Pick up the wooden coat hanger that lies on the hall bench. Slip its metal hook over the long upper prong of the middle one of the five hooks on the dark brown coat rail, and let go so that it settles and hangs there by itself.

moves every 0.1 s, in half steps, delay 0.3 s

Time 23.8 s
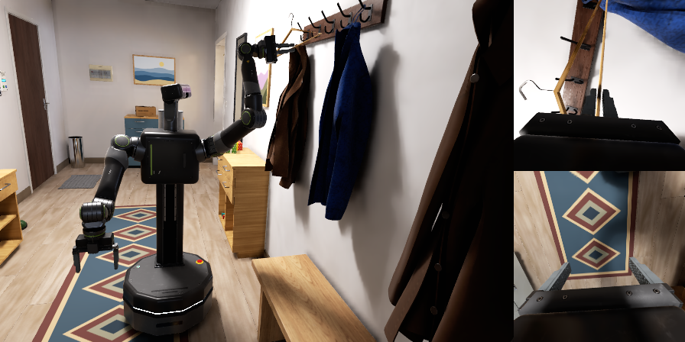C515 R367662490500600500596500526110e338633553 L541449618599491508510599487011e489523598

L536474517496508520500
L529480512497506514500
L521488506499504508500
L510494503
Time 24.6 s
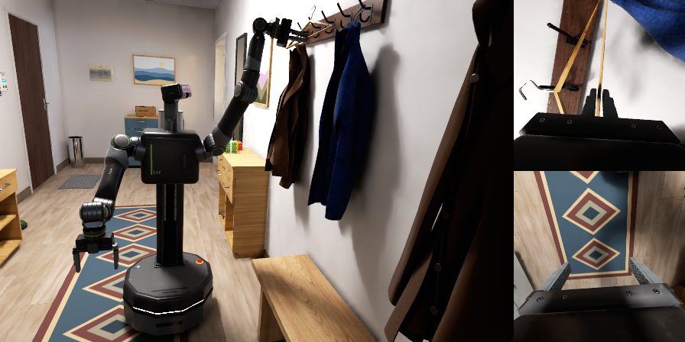C515 R367662490500600500596500526110e338633553 L554440623599516499484597482011e479501618

hold
L504500504
L517498507
L527498512
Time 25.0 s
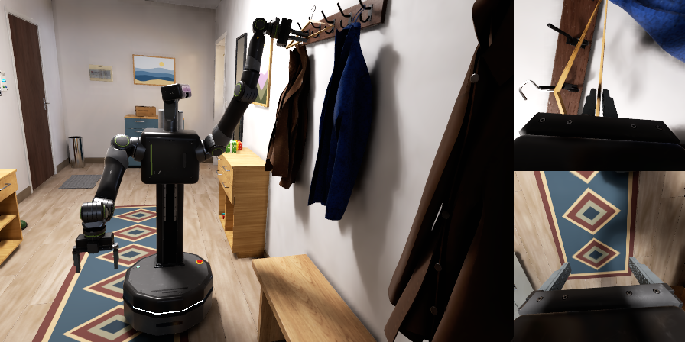C515 R367661490500600500596500526110e338633553 L554440623599516499484597482011e479502618

L533500515
L531504513
L525510512
L521518508502500498500
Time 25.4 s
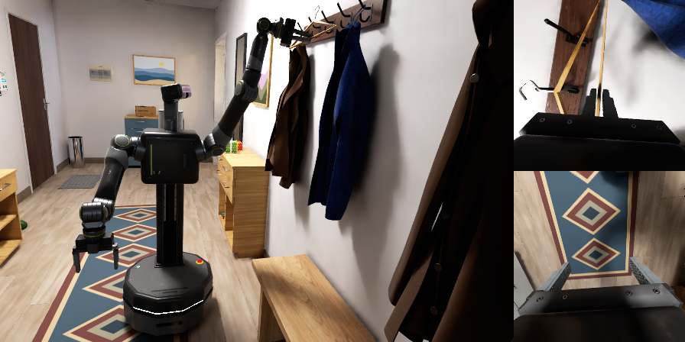C515 R367661490500600500596500526110e338633553 L560440624599516499484597482011e480500622

L517524507
L513528507
L509528507
L507524507
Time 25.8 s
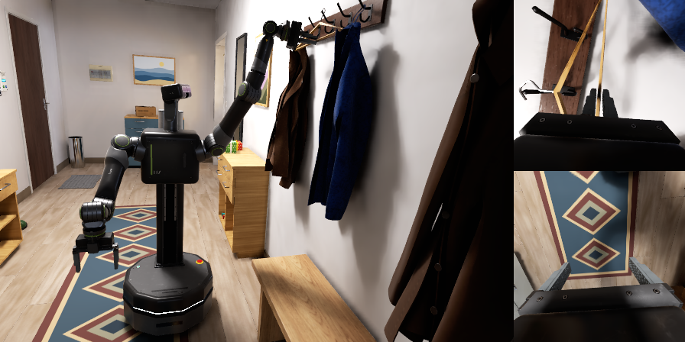C515 R367662490500600500596500526110e338633553 L567443626599515499485597483011e486503622

L504518506
L498512504
hold
L494500501
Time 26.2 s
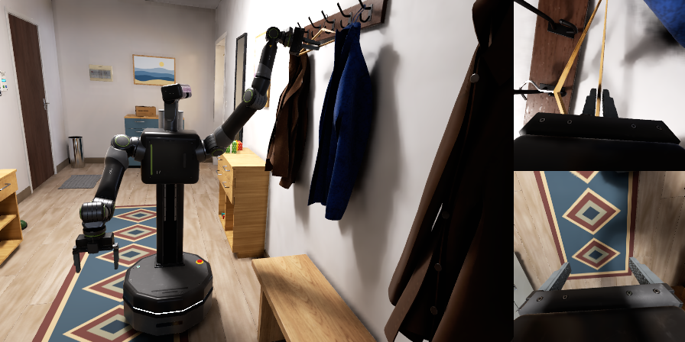C515 R367661490500600500596500526110e338633553 L570449627599515499485597483011e492509619

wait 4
L496498502
hold
L494500504
hold
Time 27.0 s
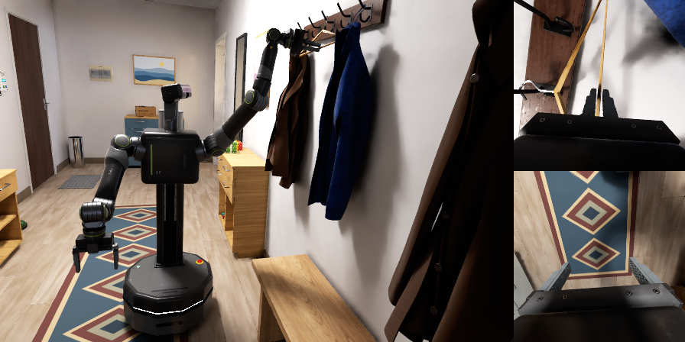C515 R367662490500600500596500526110e337633553 L570449627599515499485597483011e492509618

hold
L494500501500500500540
L494500501500500500540
L494498503500500498540
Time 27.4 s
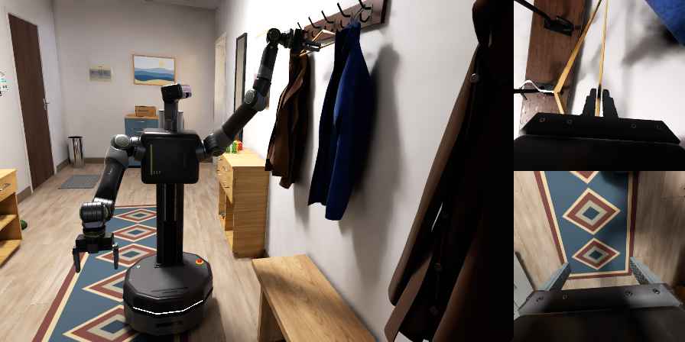C515 R367661490500600500596500526110e338633553 L570449627599515499485597483011e492509618

L494498503500500498540
L494500503500500500535
hold
hold
hold
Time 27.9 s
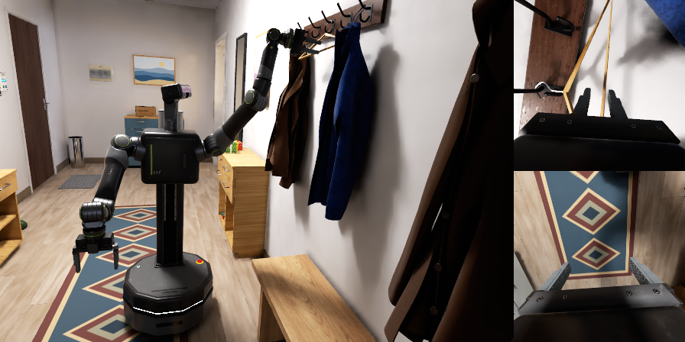C515 R367661490500600500596500526110e338633553 L570449627599515498485597482046e492509619

L492500501
L478500498
L458498498
L431494494
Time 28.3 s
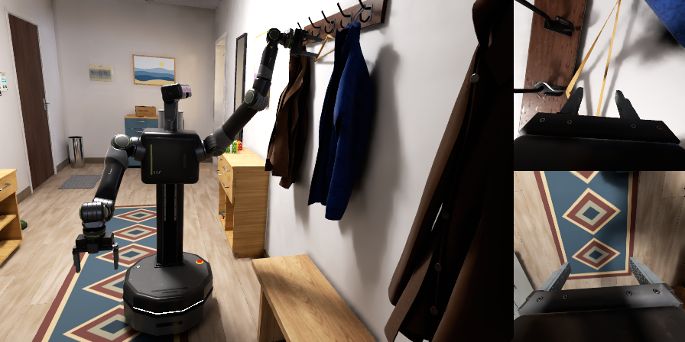C515 R367661490500600500596500526110e338633553 L570449627599515498485597482060e492509619

L411490492500500500540
L399490489502500500540
L399492489502500500540
L415492489500498500540
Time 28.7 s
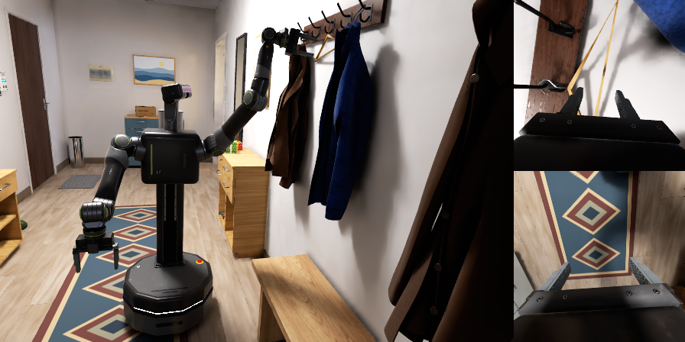C515 R368661490500600500596501526110e338633553 L560449626599515498485597482060e488509613

L435494494500498500538
L464498497
hold
hold
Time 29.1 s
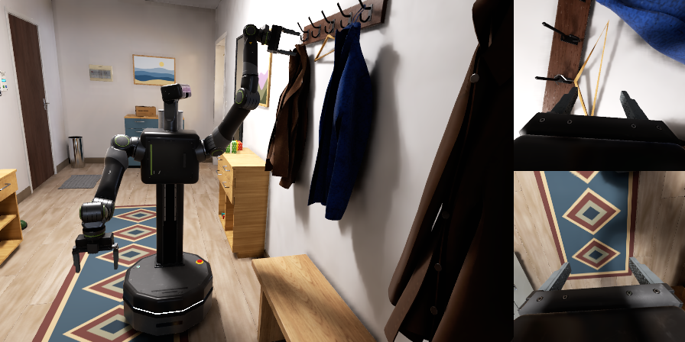C515 R367662490500600500596500526110e338633553 L542447624599515498485597483087e481508608

hold
hold
hold
hold
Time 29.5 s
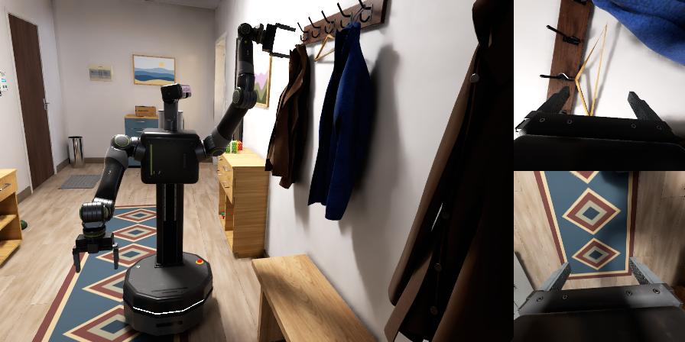C515 R368661490500600500596501526110e338633553 L538447623599515499485597483110e479508607

L496498500
hold
L496498498
hold
hold
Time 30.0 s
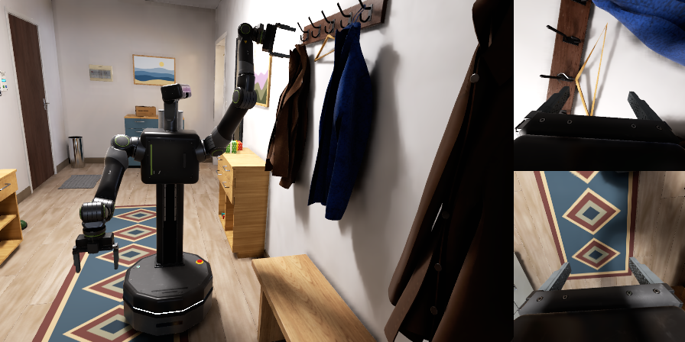C515 R367661490500600500596500526110e338633553 L538447623599515499485597482110e479508607

hold
hold
hold
hold
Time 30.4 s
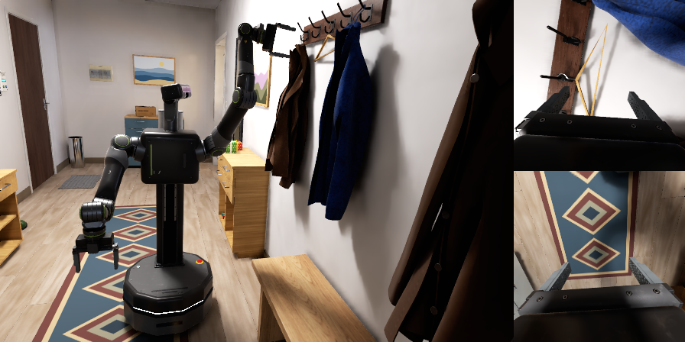C515 R367662490500600500596500526110e338633553 L538447623599515499485597483110e479508607

hold
hold
hold
hold
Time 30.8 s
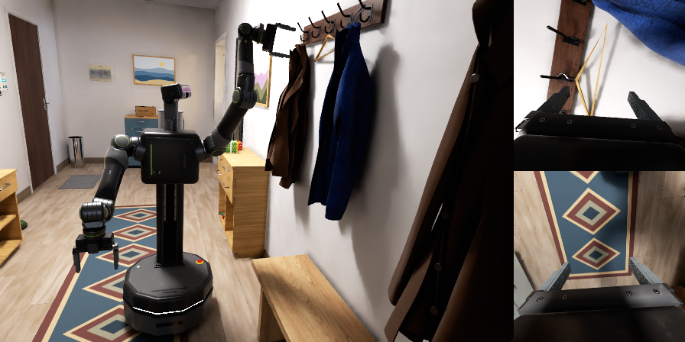C515 R367661490500600500596500526110e338633553 L538447623599515499485597482110e479508607

hold
hold
hold
hold
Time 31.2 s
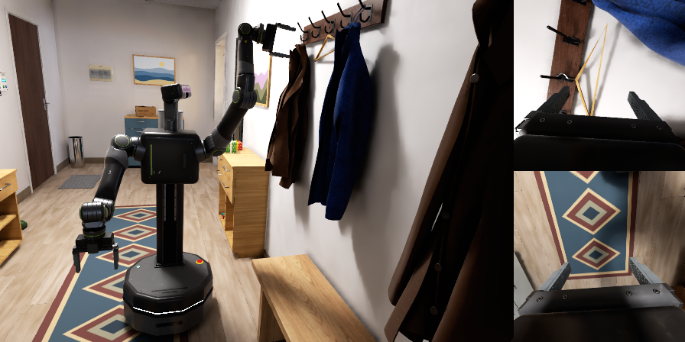C515 R367661490500600500596500526110e338633553 L538447623599515499485597482110e479508607

done
